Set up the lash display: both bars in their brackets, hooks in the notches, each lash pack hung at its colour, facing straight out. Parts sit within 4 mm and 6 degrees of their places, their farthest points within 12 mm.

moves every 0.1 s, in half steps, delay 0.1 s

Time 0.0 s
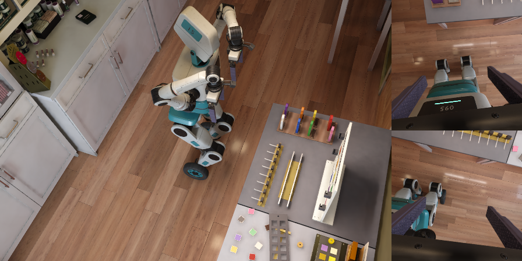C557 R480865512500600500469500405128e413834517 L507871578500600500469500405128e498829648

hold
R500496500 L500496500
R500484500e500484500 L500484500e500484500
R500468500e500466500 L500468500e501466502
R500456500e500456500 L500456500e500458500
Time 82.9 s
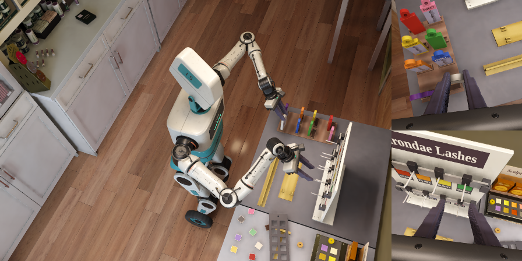C557 R581891430563576487476503403061e488879401 L570935540540589477447502415027e525867628

R488528524506466488500 L495486429500536500500
R488528524506466488500 L495486429497536500500e530480466
R486526525506466488500 L494486430497536500500
R486526525505466489500 L494486430498536501500
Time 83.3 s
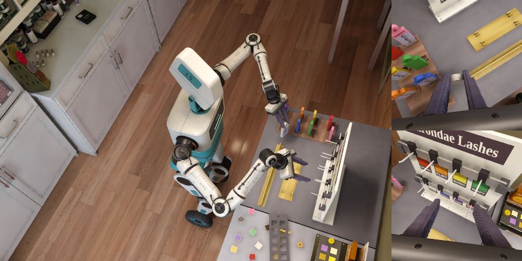C557 R578897436571571506501508400070e478888394 L569932524532588466426502433027e533864620

R486526525505466489500 L494486430498538501500
R484528526506466488500 L495486432497538500500
R483526525506466488500 L493486433497536500500
R483526525506466488500 L493484433498536501500
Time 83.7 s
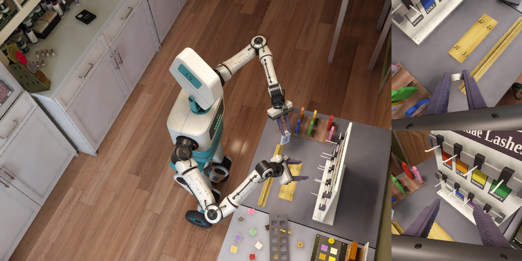C557 R575903441572564528528510405070e469896390 L567929509521588458410501457027e540861611

R483526525506466488500 L493486433498536501500e527494446
R482528523505466489500 L493486433497536500500e524492445
R482528523505468489500 L493486433497536500500
R480528524506468488500 L493486433497536500500
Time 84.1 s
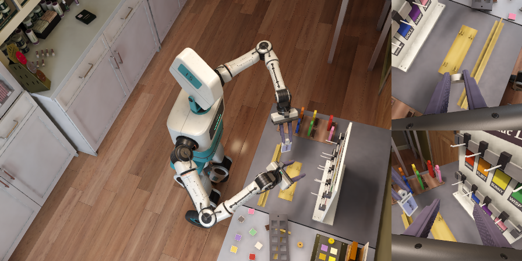C557 R571909447567556549553510416070e462902389 L566926494508588453401500484027e546860599

R482526523506466488500 L493486433498536501500
R482526523503466488500 L492484434498536501500
R480526524503466488500 L493486436497536500500
R478528524505466489500 L494486438499536498500
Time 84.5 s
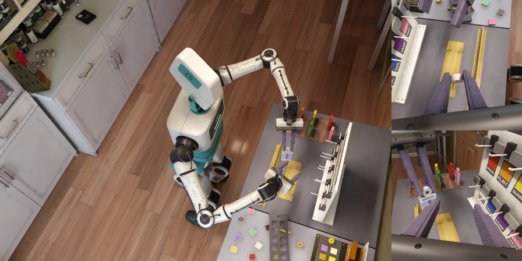C557 R567915452557548567573508432070e460908391 L564923479493587452401499511027e551862585

R479526523506466488500 L494488445499532498500e506500434
R480526520505466486500 L495492459497522500500e503502450
R481524519505472489500 L498494477497512500500e502504472
R486516515502480493500
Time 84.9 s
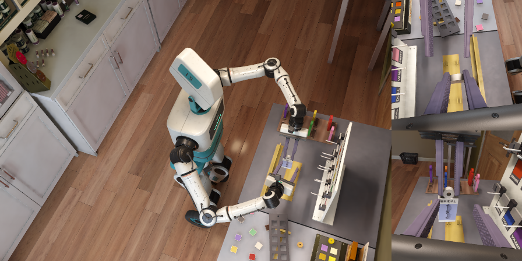C557 R562921457542540582588503453070e462914396 L563920467482587453406499534027e553863570

R491508509501488494500 L502498499
R497502502500494497500
hold
R500500500
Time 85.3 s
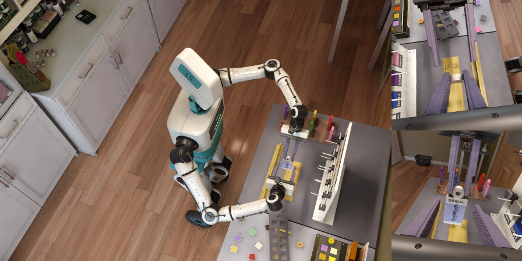C557 R560923459534537586593500463070e464916398 L563920466481586453407499536027e553863569

hold
R502506506498500501500e502492496
R507512517495500504500e510492500
R512516526492500503500
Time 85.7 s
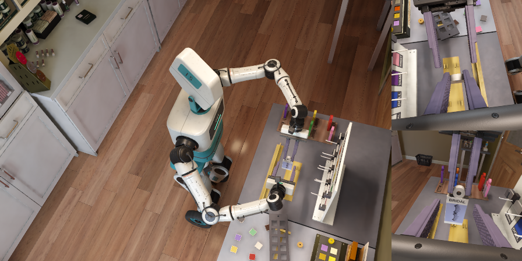C557 R560924460534538586593500463070e464915397 L563920466481586453407499536027e553863569

R514518532
R512514531
R509512526
R506510518500500500478
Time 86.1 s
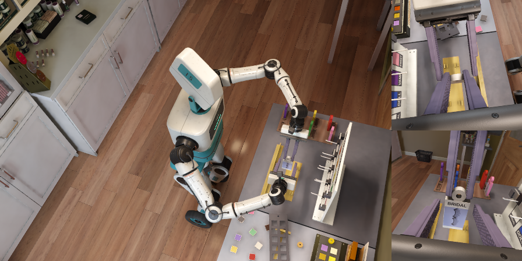C557 R563927466533541585593500464070e468915400 L563920466481586453407499536027e553863569

R504506509
R502502503
hold
hold
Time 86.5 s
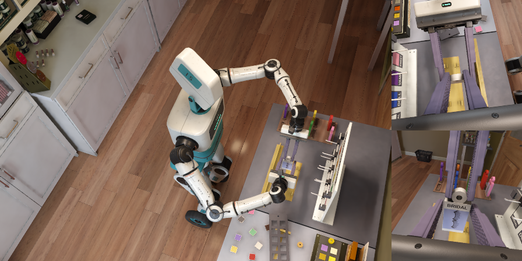C557 R564928468533541585593500464051e469916401 L563920466481586453407499536027e553863569

hold
hold
hold
L500500500500502500512
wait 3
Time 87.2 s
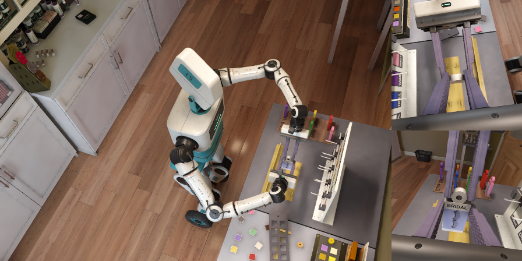C557 R564928468533541585593500463051e469916401 L563920466481586453407499536039e553863569

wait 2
L502492506
L506474515
R504502502498502501500 L509460523500498500505
R509504506498510501500 L510458530500496500500
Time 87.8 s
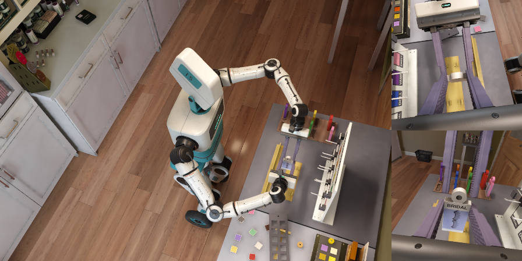C557 R564928468533541585593500464051e469916401 L564917468481586453407499537039e553863570

R516506508500518503500 L509468536500492500500
R524508510500528503500 L508484539499486498500
R530510510498534501500 L508504549499480498500e490492561
R530510510498536501500 L509516563497472500500e483494582
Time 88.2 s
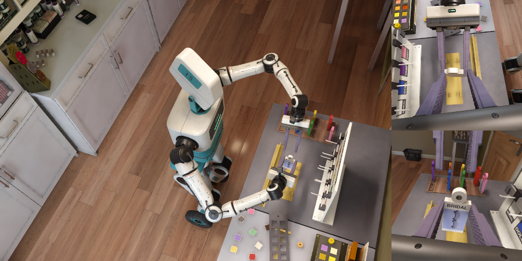C557 R567930470543542580587501452051e467917401 L566910475485586452405500530044e551860578

R528510512500536503500 L509522573496466498500e477504591
R528512512500536503500 L509524577496464498500e471508593
R530510510498536501500 L511524579497464500500
R528510512498536501500 L511524579497464500500
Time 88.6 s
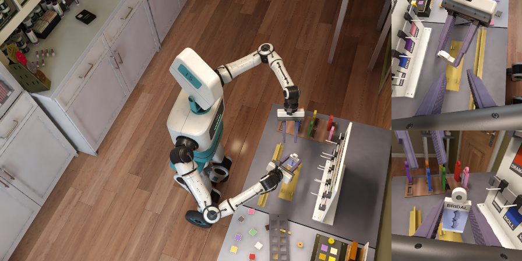C557 R574932472563544564571502430051e464919400 L568915490499585447400502506044e546860598

R528512512500536503500 L509526580496464498500
R529512509500536503500 L509524580496464498500
R528510507498536504500 L509524580497464500500
R528510504498538504500 L508524579497464500500
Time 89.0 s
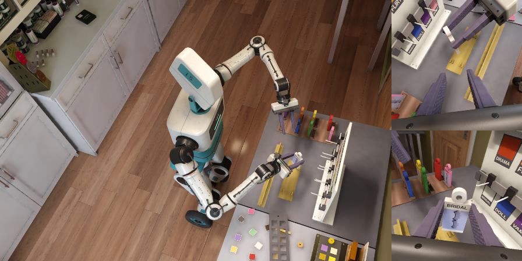C557 R580934475577545545550502413051e467924407 L569920508515583446403503478044e537864616

R528510504498538501500 L509526580499464498500
R528510507498538501500 L510526582499462498500
R525512507497536502500 L508526583496462498500
R525512507497536502500e529516570 L508524583496464498500
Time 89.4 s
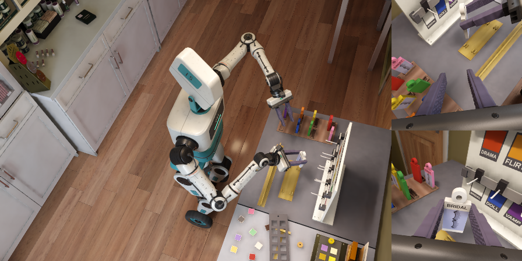C557 R586937477585548522524502403051e471933422 L571926526531582451413504451044e524869629

R525512507498536501500 L508524583497464500500
R524510505498538501500 L508524583497464500500
R522510506498538504500 L508524583498464497500
R521510509498536504500 L508524583498462497500
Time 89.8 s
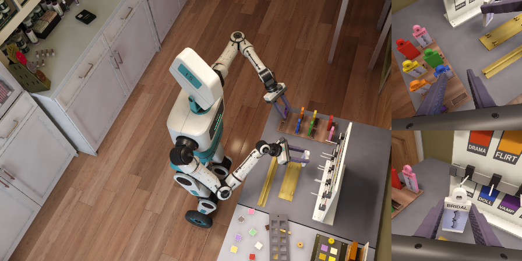C557 R591939478587549497496501400051e477935439 L573931544544580459430503429044e509874639

R520510507498534501500 L508526583496462498500e437518522
R516508505498530501500 L507526581496464498500e437520516
R518508504498524501500 L506520572497470500500
R524506500498516501500 L504514554499478498500
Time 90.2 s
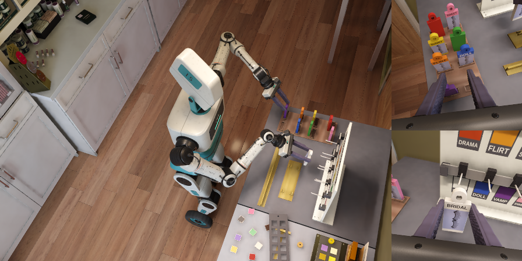C557 R596942480582551474470500404051e484933454 L575937563556578471453502412044e494878644

R529510492498510501500 L502512533500486500500
R535510487
R529506489 L500500503500498500500
R514502495
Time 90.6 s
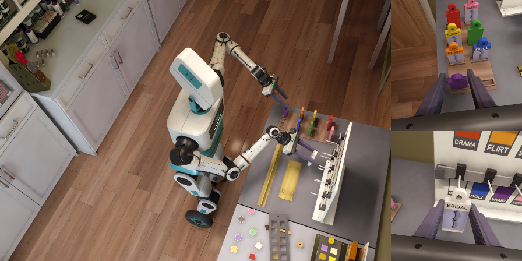C557 R602943479579551466462498408051e489928460 L575939571559577477463501407044e489878645

L500500500
hold
hold
R508504497499500498500 L503510498
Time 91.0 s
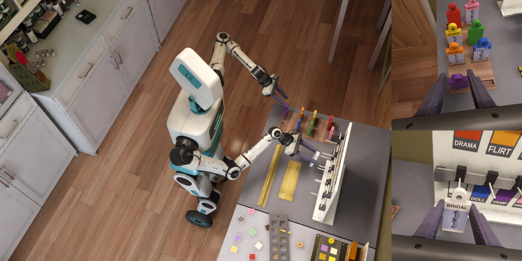C557 R604944478580551467462498407051e490927460 L575939571560577477463501407044e489878645

R518508494498498497500 L506524495503500500500
R522508494499498496500e510488490 L509532496
R523506491e515484487 L509532496
R523504491499500498500e515484489 L508528497
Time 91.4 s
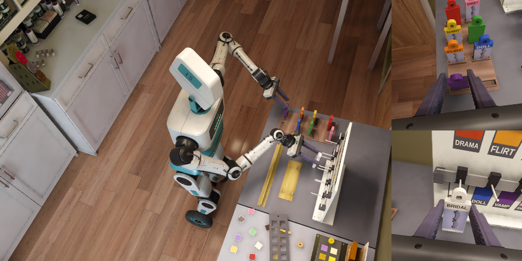C557 R608945477581549467463499407051e491926459 L577944570559577478463502407044e492878644

R521506492498500497500e514484492 L506522498500500500481
R521506492498500494500e511486492 L503514498
R520506490498500494500e510488493
R520504490498498494500e510488493 L500502500
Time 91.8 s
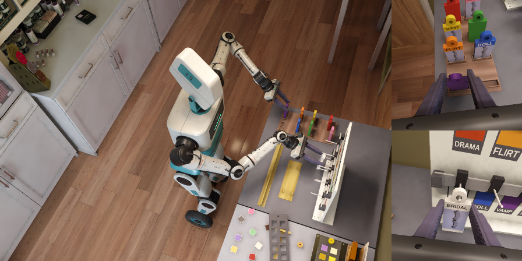C557 R613946475582545466462498407051e494922457 L578948570559578478463502407044e496877644

R518504494498498494512e508490494
R509502496e505494496
R502502499499500498500e502498499
R500500500
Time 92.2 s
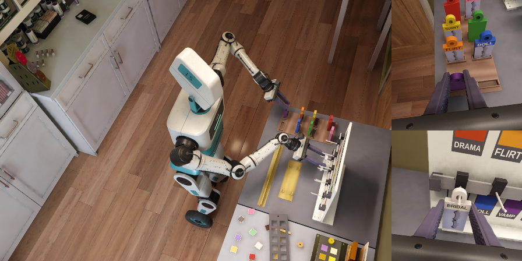C557 R615947473584542466463498407051e496920456 L578948570559577478463502407027e496877644

hold
hold
hold
hold
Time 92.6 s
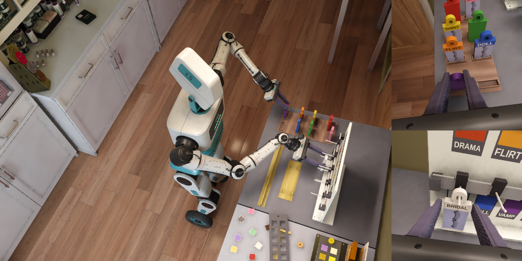C557 R615947473584542466463498407063e496920456 L578948570559577478463502407027e496877644

R483490507 L500480500
R463480514 L500460500500502500500
R444472521500498500500 L499452491500504500500
R435468523500496500507 L498454484500506500500
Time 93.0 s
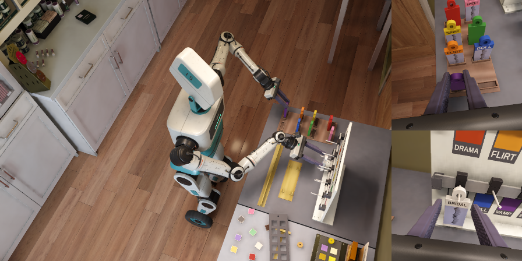C557 R610944476584542466463498407063e494922455 L578943570559578478463502407027e494877644

R443474514500490500500 L497464472500512500500
R461482504500484500500 L497478458500518500500
R472488493500478500500 L494486438500526500500
R476488488502472499500e472510424 L491486420500532500500
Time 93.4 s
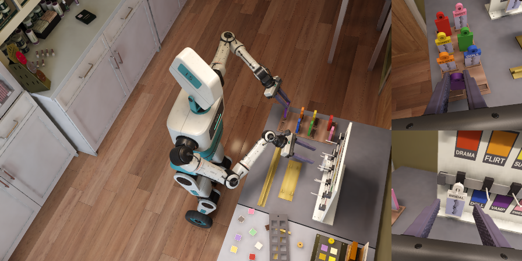C557 R599939478587542475473499404070e487929448 L577936562556578471453502412027e496876643

R475488486502466499500 L489486414500536500500
R472486486500462497500 L488486412498536501500
R469486485500462497500 L488486412498536501500
R469486485502462499500 L488486412500538500500
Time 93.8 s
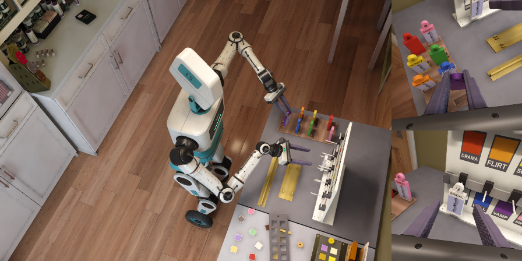C557 R593936475591541499499499400070e480930430 L575933543546578457431501428027e508874639

R471484484500462500500e477486452 L488486415499538498500e558480465
R469486485500462500500e465456412 L488486415497536500500
R465488486502462499500e467430398 L488484415498536501500
R466488480502462499500e467428410 L486486413500536500500
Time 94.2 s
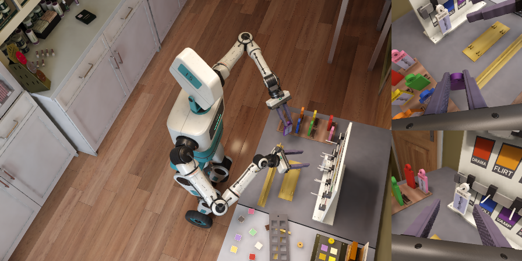C557 R586933472588541525527499404070e471925411 L572930524532577445413501450027e521870631

R467488485502462499500e472426424 L486486416500536500500
R466486488502462499500 L487486421498536501500
R471488487501468502500 L488486429497532500500
R477492485501474502500e492416459 L490490443499526498500
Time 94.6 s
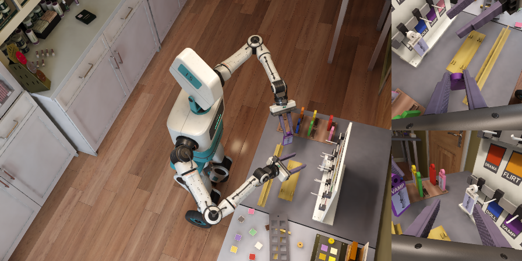C557 R578930468578539549553500415070e465908394 L569927505516577439403500476027e534866619

R478494487500476500500e492436471 L492490449500522500500
R477492485500476500500e485480486 L491490447500524500500
R473492487501472502500e482518499 L491490440500526500500
R469490488502468499500 L489490434500528500500
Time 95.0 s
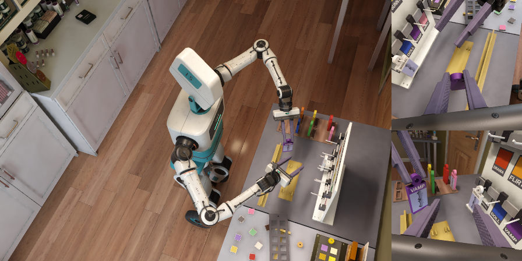C557 R573928465568540562567500426070e462897387 L567924493504577437400500495027e542865609

R465486486502464499500 L487488428499532498500
R461486484502462499500 L486486423497536500500
R461486484502462499500 L487484421498536501500
R464488484502466499500 L489486427500532500500
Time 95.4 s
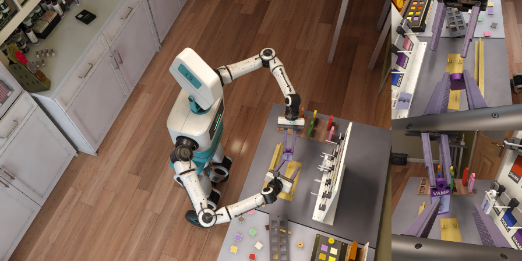C557 R565925461549538578585501447070e460902388 L565921477487577437402500520027e549866593

R473490487500474497500 L492490444499524498500e514504431
R481492491499482498500 L494494465497516500500e507502455
R490496497500490500500 L497498485
hold
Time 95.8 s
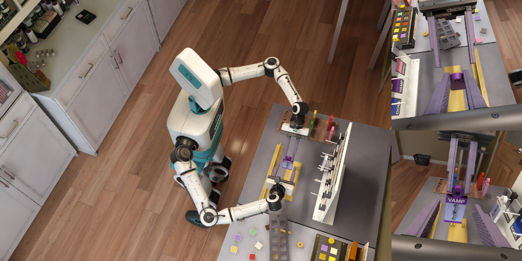C557 R560923459535537586593500463070e462902390 L563920466476577440407500537027e553868577

hold
L500498500500500500500
hold
hold
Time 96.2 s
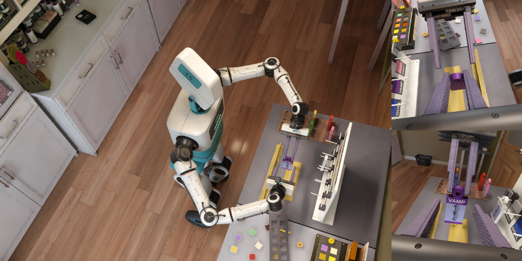C557 R560923459534537586593500463070e463902390 L563920466477576440407500536027e553868577

R504506512
R508514524497500500500
R511518532
R514514532
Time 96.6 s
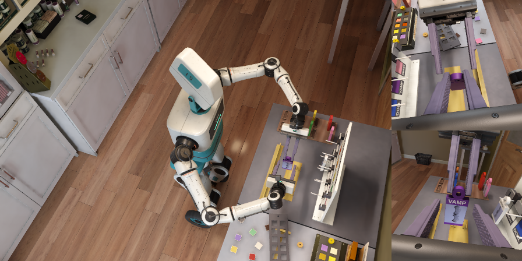C557 R561925462534538586593500463070e464903391 L563919466477576440407500536027e553868577

R511514529
R509512523500500500478
R506506515
R502502506e503494498
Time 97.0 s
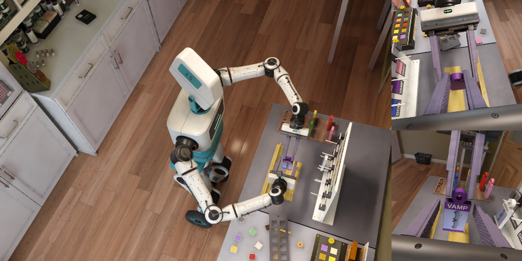C557 R564928468534538586593500463070e467905393 L563919466477576440407500536027e553868577

R501500502
hold
R500500500
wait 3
L502500499502500499512
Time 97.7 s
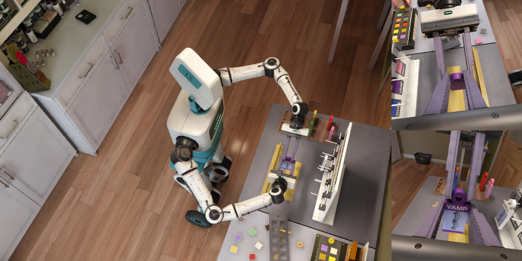C557 R564928468534538586593500463050e468904393 L563920466477577440407500536027e553868577

hold
L500500500500500500500
hold
hold
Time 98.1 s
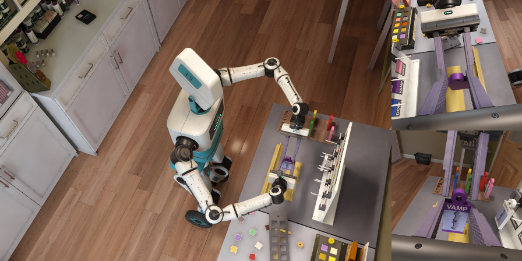C557 R564928468534538586593500463050e468904393 L563919466477577440407500537039e553868576

hold
L503492508
L509476519
R502500499498504501500 L514464529500498500505
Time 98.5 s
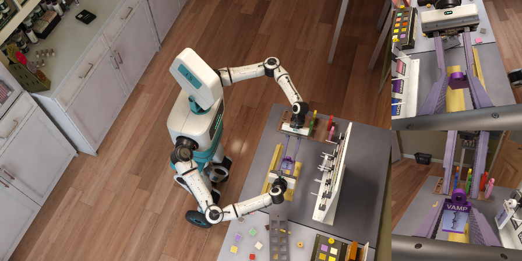C557 R564928468534538586593500463050e468904393 L563918467477577440407500536039e553868577

R505502496498510501500 L515462538500496500500
R511506492500518503500 L519472540500492500500e491482539
R516510488500528503500 L522492536500486500500
R518510487500534503500 L524510537500478500500
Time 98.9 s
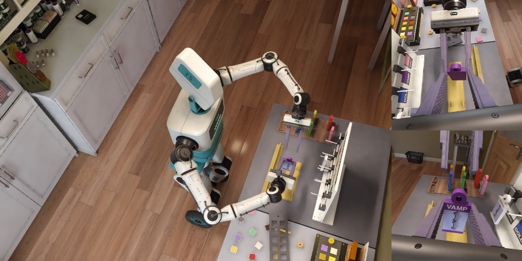C557 R566929467542539582589501454050e466904392 L567911475480577439405500532044e551864584

R519512486498536504500 L530518545500468500500
R519512486498536504500 L536524553500464500500
R518510484498536504500 L537526555500464500500
R517510483500534503500 L535526551500464500500e478494551
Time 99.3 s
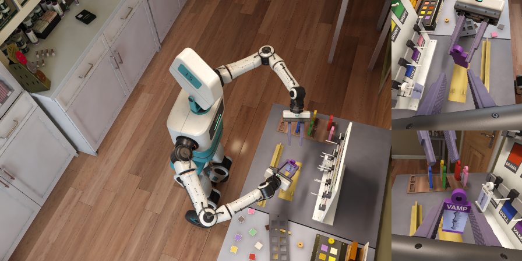C557 R570932464562542566573502431050e460901388 L574916485495577436400501508044e548865596

R515508484500530503500 L533522548500466500500
R513508488500528503500e500508503 L533520548500468500500
R515510487498532504500e497538512 L535524551500466500500
R517512483498536504500e497554520 L537526555500464500500
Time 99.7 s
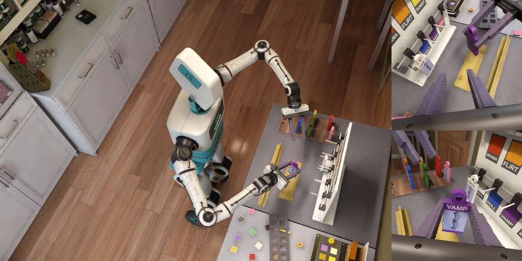C557 R573934461574544550555502417050e460897387 L582921496512576437402500482044e543864606

R519508479500538503500 L537526557500462500500
R518510477500538503500 L537526557503462500500
R516510478500538503500 L537524557502462499500
R516510478498536504500 L537524557500462500500
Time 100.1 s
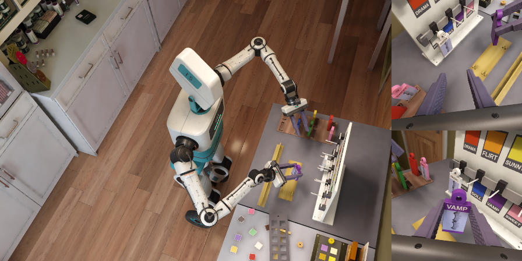C557 R577936457584546528530503405050e460909392 L590926509530577443411501455044e538865614

R515510479497536502500 L535526558500462500500
R515510479497536502500 L535526558500462500500
R513512481500536503500 L536526560500462500500e489504513
R511512482500536503500 L536526560500462500500
